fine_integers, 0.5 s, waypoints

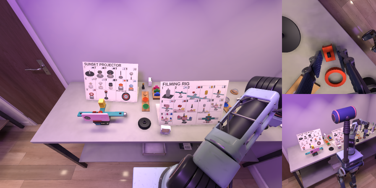R 339 -572 28, 0 0 -100, -88 48 0, 39. Base. Head 0 46. Camera 1 135 695, 70 0 -72, 0 -100 0
33908,-57182,2799,-15972,27046,-70,3883,0,0,0,4,7987

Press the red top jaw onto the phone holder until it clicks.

33857,-57119,2564,-15966,27039,-93,0,-2,-1,0,5,7983
